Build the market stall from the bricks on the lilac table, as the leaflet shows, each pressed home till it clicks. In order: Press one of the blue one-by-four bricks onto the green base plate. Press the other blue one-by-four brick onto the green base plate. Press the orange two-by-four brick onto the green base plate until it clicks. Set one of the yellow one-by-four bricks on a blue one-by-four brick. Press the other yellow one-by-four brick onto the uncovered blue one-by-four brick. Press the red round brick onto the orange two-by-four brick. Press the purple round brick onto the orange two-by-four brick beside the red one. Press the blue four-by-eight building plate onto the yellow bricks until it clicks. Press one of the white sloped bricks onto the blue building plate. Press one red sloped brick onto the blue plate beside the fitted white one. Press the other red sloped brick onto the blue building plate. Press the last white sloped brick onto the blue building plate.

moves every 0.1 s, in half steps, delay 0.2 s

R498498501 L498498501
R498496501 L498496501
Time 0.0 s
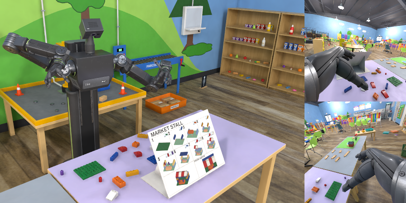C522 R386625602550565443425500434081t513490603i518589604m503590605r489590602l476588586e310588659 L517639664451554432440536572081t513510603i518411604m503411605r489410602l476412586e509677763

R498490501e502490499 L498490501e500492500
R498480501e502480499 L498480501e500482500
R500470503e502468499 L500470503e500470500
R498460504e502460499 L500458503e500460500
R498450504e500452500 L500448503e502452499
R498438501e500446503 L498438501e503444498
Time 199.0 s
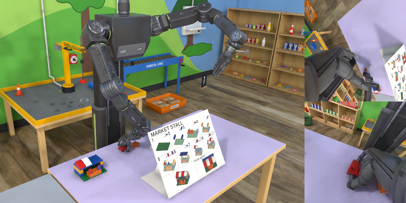C522 R465722603469590471437504578028t513512591i513567591m505538555r492534551l483533547e456623583 L596611633443560444499431427081t513510603i518411604m503410605r489410602l476412586e579541697

Rt500509498m500500498r500500498l500500498
Rt500509499r500501498l501499501
Ri501494500
Ri501494499l501500502
Rl501500502
Rl501499502
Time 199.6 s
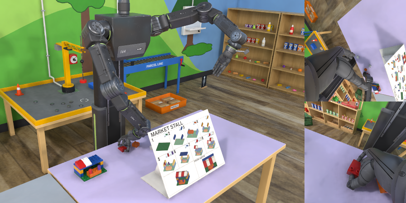C522 R465722603469591471437503578028t513512591i513567591m505538553r492534548l483532546e456623583 L596611633443560444499431427081t513510603i518411604m503410605r489410602l476412586e579541697

hold
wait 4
R496474501
R496448501
R497420500
R499406498e500440431
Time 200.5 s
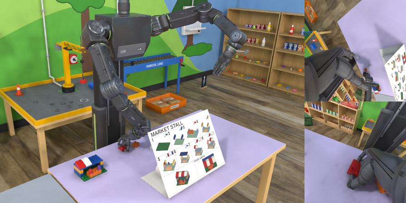C522 R465720603469590471437504578028t513513591i513568591m505538553r492534548l483531548e456623582 L596611633443560444499431427081t513510603i518411604m503410605r489410602l476412586e579541697

R499400498500502500500e507430431
R495400496501506502500e503430436
R490412490501520502500
R486428481501532502500
R482450476501544502500
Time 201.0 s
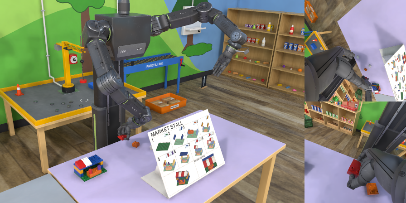C522 R465702603470591471438504579028t513513591i513568591m505538553r492534548l483531548e455611568 L596611633442560444499431427081t513510603i518411604m503410605r489410602l476412586e579540697

R482468471501548502500
R482480471501550502500
R482488471501550502500
R482490471500550500500
R482494471498550501500
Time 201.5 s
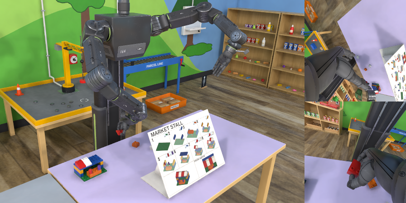C522 R462693598462591482465504594028t513513591i513568591m505538553r492534548l483531548e444603559 L596611632443560444499431427081t513510603i518411604m503410605r489410602l476412586e579540697

R482494471500550500500
R481494470500550500500
R481494470500550500500
R481494470500550500500
R482494471500550500500
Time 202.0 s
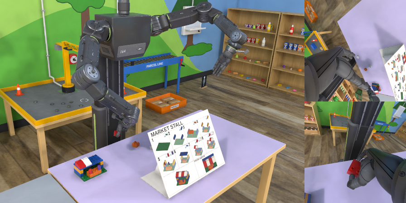C522 R458691593457590497500504600028t513513591i513568591m505538553r492534548l483531548e431601555 L596611632443560444499431427081t513510603i518411604m503410605r489410602l476412586e579540697

R481494470500548500500
R481496470499548498500
R481496470499550498500
R480496472500550500500
R480496472500550500500
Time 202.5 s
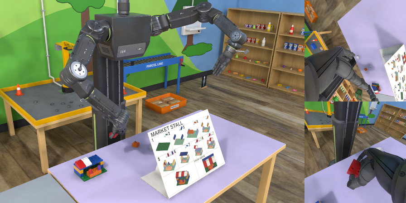C522 R455691587459590511534504594028t513513591i513568591m505538553r492534548l483531548e418598554 L596611632443560444499431427081t513510603i518411604m503410605r489410602l476412586e579540697

R480498472500550500500
R480498472500550500500e452482505
R480498472500550500500
R479498471500548500500
R479498471499548498500
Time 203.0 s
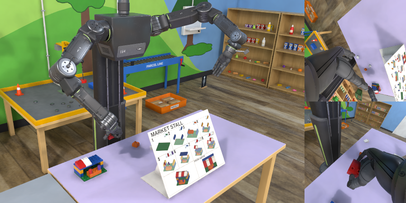C522 R451690581465590525565504576028t513513591i513568591m505538553r492534548l483531548e407595555 L596611632443560444499431427081t513510603i518411604m503410605r489410602l476412586e579540697

R477500472500550500500
R480500472500550500500
R478502474500550500500
R478502474499550498500
R478502474499550498500
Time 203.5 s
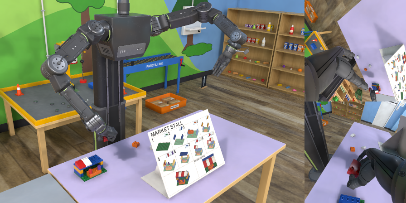C522 R448690576476590536587504548028t513513591i513568591m505538553r492534548l483531548e397592558 L596611632443560444499431427081t513510603i518411604m503410605r489410602l476412586e579541697

R478502474500550500500
R478502474500550500500
R478502474500550500500
R478504474500550500500
R477504475498550501500e466496522
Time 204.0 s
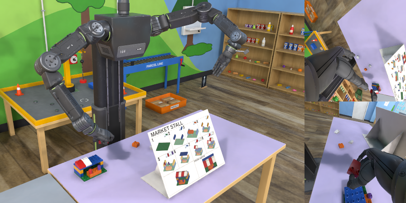C522 R444690570490590542599504515028t513513591i513568591m505538553r492534548l483531548e389590561 L596611632443560444499431427081t513510603i518411604m503410605r489410602l476412586e579541697

R478504476498548501500e462502530
R478504476498548501500e462504533
R478504476500550500500e465504530
R478504476500550500500e466504532
R480504475499550498500e464508539
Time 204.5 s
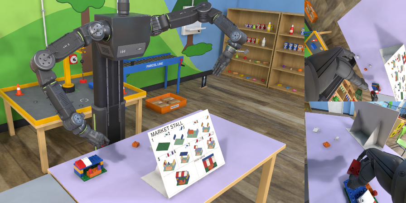C522 R440691565506590542597505477028t513513591i513568591m505538553r492534548l483531548e380589567 L595611632443560444499431427081t513510603i518411604m503410605r489410602l476412586e579541697

R478506476499550498500e464514543
R478510476500550500500e465520547
R478516476500550500500e469528552
R478524476498550501500e474536556
R480538480498544501500e485550555
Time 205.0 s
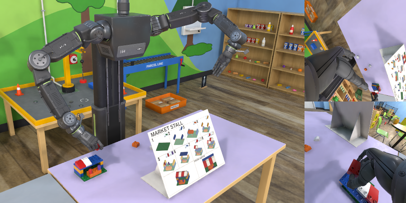C522 R437693559520590538583505444028t513513591i513568591m505538553r492534548l483531548e374592576 L595611632443560444499431427081t513510603i518411604m503410605r489410602l476412586e579541697

R484552485498534501500
R491558491499520498500
R496556498499510498500
R501538502
R501520504
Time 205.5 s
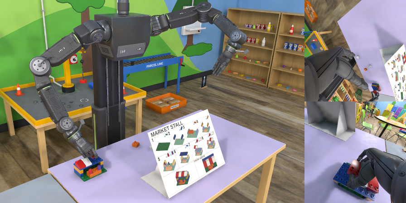C522 R434703556528590533569505428028t513513591i513568591m505538553r492534548l483531548e373603585 L595611632443560444499431427081t513510603i518411604m503410605r489410602l476412586e579541697

hold
hold
R498500501
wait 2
R498500504495498504500e497502507
R496504505490498507500e495504511
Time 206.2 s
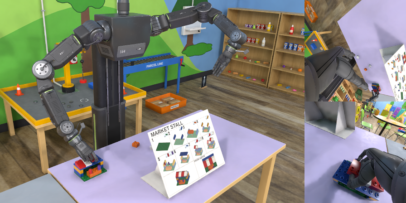C522 R434706556528590532568504427028t513513591i513568591m505538553r492534548l483531548e374605586 L595611632443560444499431427081t513510603i518411604m503410605r489410602l476412586e579541697

R495508504
R496512501
hold
R498506501
hold
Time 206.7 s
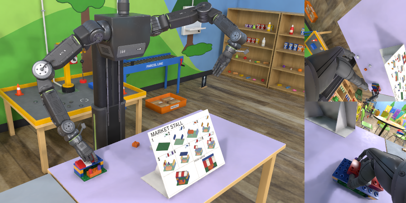C522 R434707556525592529569504428028t513513591i513568591m505538553r492534548l483531548e374606588 L595611632443560444499431427081t513510603i518411604m503410605r489410602l476412586e579541697

R498500501
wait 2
R498498501498498501500
Re499502506
R498500501
R500502503
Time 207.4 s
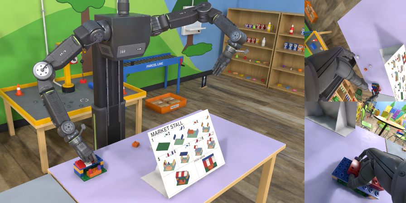C522 R433708556525593528569503428028t513513591i513568591m505538553r492534548l483531548e374607588 L596611632443560444499431427081t513510603i518411604m503410605r489410602l476412586e579541697

R500506503502500503500
R500506503507500507500
R500506500514500512500e517486458
R500506500516500515500
hold
